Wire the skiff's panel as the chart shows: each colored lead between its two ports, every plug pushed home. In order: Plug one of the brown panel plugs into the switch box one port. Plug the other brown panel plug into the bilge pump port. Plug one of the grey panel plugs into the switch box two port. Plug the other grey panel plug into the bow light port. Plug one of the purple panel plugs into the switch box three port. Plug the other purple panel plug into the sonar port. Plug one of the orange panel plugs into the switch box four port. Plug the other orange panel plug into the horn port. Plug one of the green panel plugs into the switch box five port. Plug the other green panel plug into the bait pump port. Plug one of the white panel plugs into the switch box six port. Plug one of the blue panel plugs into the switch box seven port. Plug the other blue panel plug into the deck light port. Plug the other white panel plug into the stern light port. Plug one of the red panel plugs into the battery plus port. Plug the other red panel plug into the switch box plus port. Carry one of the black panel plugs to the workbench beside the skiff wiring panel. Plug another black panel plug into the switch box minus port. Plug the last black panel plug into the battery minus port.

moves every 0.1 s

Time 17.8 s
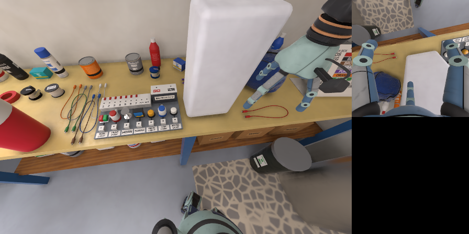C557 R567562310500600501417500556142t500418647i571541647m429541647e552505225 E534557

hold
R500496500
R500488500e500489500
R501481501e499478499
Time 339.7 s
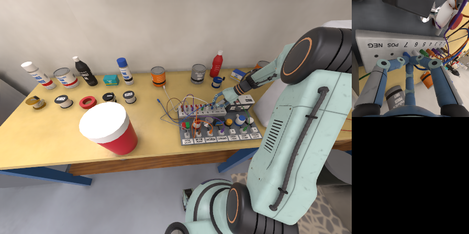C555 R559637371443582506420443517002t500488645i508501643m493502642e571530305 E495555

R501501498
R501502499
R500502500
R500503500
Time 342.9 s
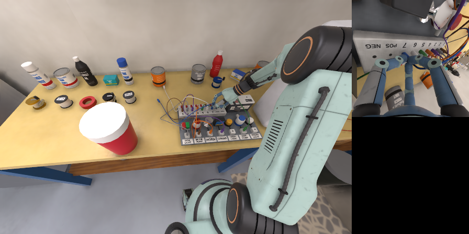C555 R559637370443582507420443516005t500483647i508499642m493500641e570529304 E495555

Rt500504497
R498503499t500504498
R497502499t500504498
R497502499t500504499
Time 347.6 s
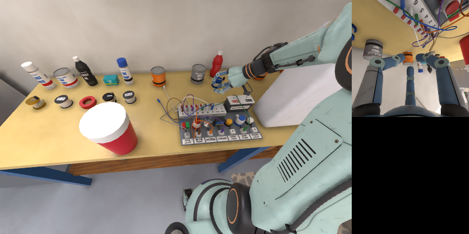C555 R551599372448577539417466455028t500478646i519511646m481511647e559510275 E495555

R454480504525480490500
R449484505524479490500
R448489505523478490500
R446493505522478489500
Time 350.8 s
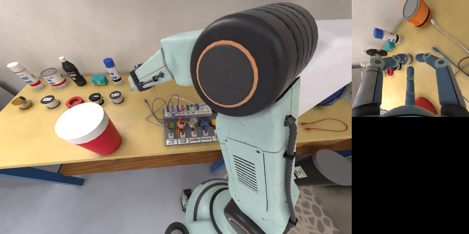C555 R446603382461561569529579446028t500478646i519511646m481511647e520519284 E495555

B499481500
B500488500
hold
hold
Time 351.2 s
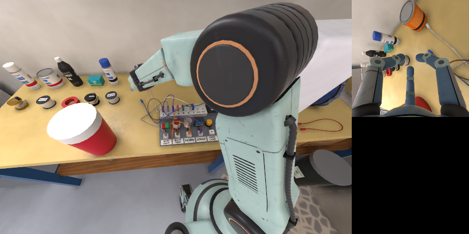C555 R446603382461561569529579446028t500478646i519511646m481511647e519519284 E495555

hold
hold
hold
hold
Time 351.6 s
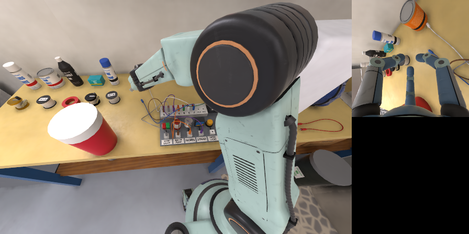C555 R446603382461561569529579446028t500478646i519511646m481511647e520519284 E495555

hold
hold
R500506500
R500515500
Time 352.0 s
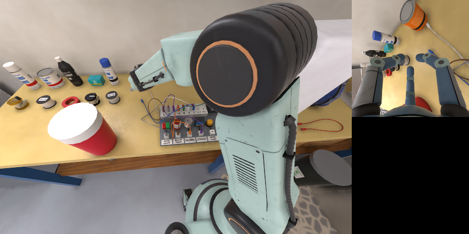C555 R446604382461561569529579446028t500478646i519511646m481511647e520519284 E495555

R500529500
R500540500
R500552499
R500559499
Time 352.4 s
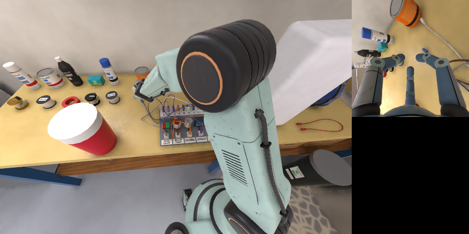C555 R446621382462561569529579446028t500478646i519511646m481511647e515525290 E495555

R499556499
R499548499
R500535499
R500521499
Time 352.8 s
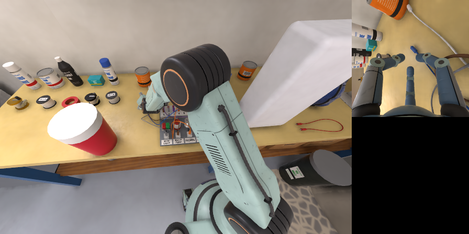C555 R446641382461561569529579446028t500478646i519511646m481511647e508535298 E495555

R500509499
R500503500
R501500500500499499500
hold
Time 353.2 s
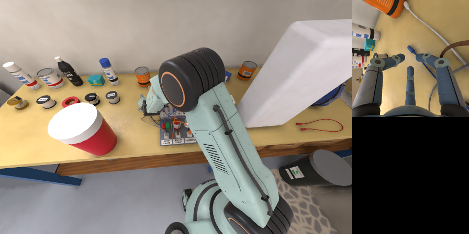C555 R446644382461561569529579446028t500478646i519511646m481511647e507537299 E495555

R500500500500500500500
hold
hold
hold
R498502503
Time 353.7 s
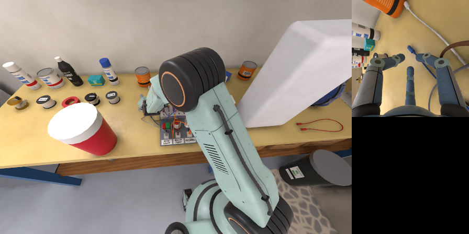C555 R446644382461561569529579446028t500478646i519511646m481511647e507537299 E495555

R496504508
R493507513500499500500
R492509516
R492512515
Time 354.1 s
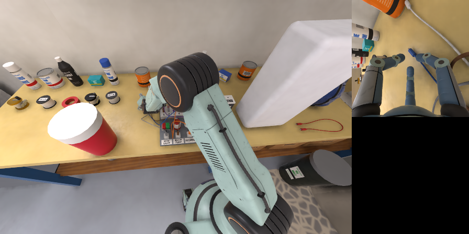C555 R443647387461561569530579447028t500478646i519511646m481511647e505541302 E495555

R493514513500499500500
R495514508
R497513504
R499510501
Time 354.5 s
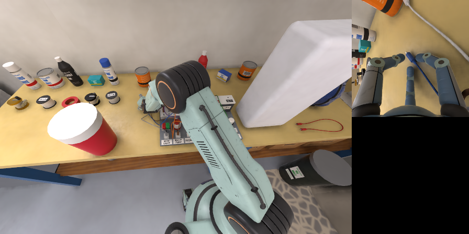C555 R441653391460562568531579447028t500478646i519511646m481511647e503547306 E495555

R500508500
R500507500
R500507500i500503501m500504501
Ri501505502
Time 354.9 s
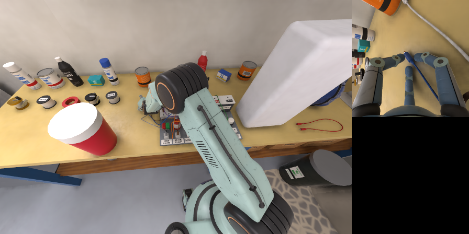C555 R441654391460561568530579447025t500478646i519507645m481506646e502549307 E495555

Ri501506502
R499505501i501507503m499507502
Ri501508503m499508502
Rt500505500i490499501m510499501
Ri482494491m515496495
hold
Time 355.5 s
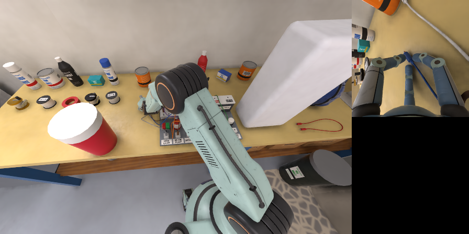C555 R441655391460561568531579447014t500481646i512504645m486503646e502549307 E495555

Ri492497494m506499497
Ri491498494m506501498
Ri490498494
Ri489498494m508500498
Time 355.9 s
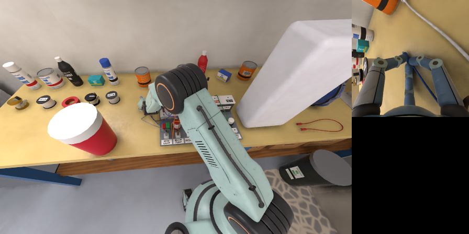C555 R441655391460561568531579447007t500483646i507501641m489502643e502549307 E495555

Ri489498494
hold
Ri489498493m509501497
hold
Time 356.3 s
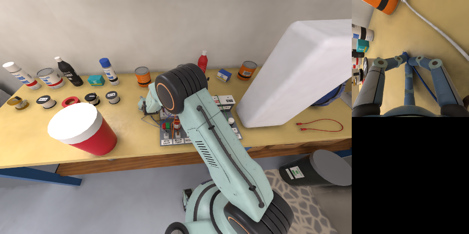C555 R441655391460561568531579447006t500483646i506501640m490501644e502549307 E495555

hold
Rt500502500i484494488m517495489
hold
hold
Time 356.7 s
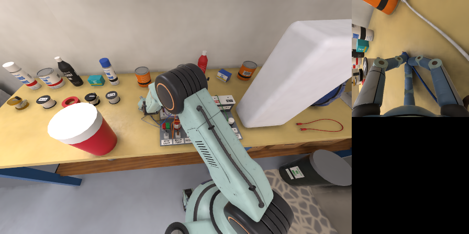C555 R441655391460561568531579447006t500483647i506500640m490500643e502549307 E495555

Rt500503500
Rt500505500i485496489m517497491
Rt500507499
Rt500508498
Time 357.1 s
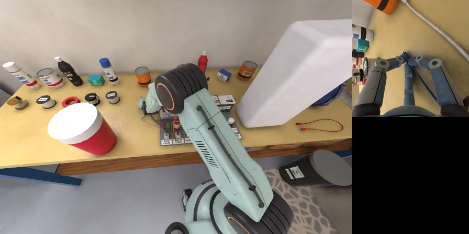C555 R441655391460561568531579447005t500484648i506500640m490500643e502549307 E495555

hold
hold
R500500500
R500498500t500499498
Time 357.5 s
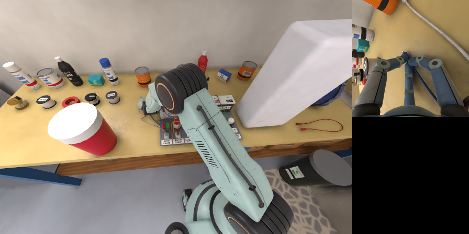C555 R441655391460561568531579447005t500485648i506500640m490501644e502549307 E495555

R500494500t500499497
R500488500t500499496
R500479500501501501500t500501496
R501469499t500503498
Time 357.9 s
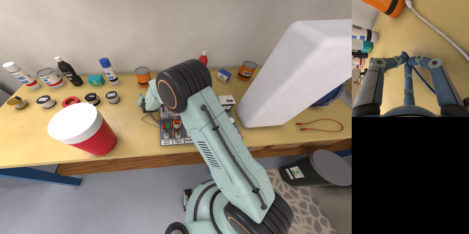C555 R441648391460560569530580447006t500483644i507499640m490499643e504546305 E495555

R501458497502503503500t500505500i484497489m516498491
R502448496503505505500
R503441496503508506500
R505437495503512508500t500500503
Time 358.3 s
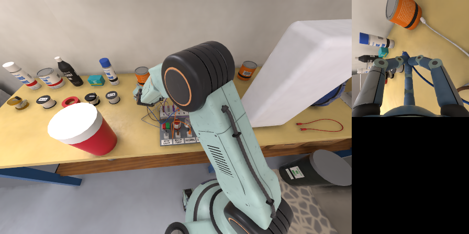C555 R442624389462554575518584448004t500485645i507500640m490500643e509533297 E495555

R509437492501514509500t500500504
R513438491500514509500t500500504
R519440489499515509500
R523442487498515510500t500502499
